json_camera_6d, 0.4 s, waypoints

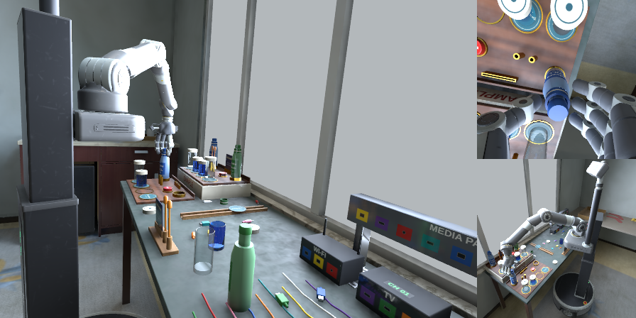R -427 -43 1594, -10 98 18, -61 -21 77, 47, tips 0 -36 176, 30 32 178, 0 34 178, -30 33 178. Base. Camera 421, 8 -98 -15
{"arm": {"position": [-0.427, -0.043, 1.594], "rotation": [-0.786, 0.033, -0.617, -0.609, -0.206, 0.766], "gripper": 0.047, "thumb": [0.000, -0.036, 0.176], "index": [0.030, 0.032, 0.178], "middle": [0.000, 0.034, 0.178], "ring": [-0.030, 0.033, 0.178]}, "base": [0.000, 0.000, 0.000]}

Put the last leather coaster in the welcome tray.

{"arm": {"position": [-0.425, -0.068, 1.590], "rotation": [-0.790, 0.035, -0.612, -0.604, -0.211, 0.769], "gripper": 0.057, "thumb": [0.000, -0.044, 0.176], "index": [0.030, 0.042, 0.179], "middle": [0.000, 0.042, 0.178], "ring": [-0.030, 0.042, 0.178]}, "base": [0.000, 0.000, -0.001]}
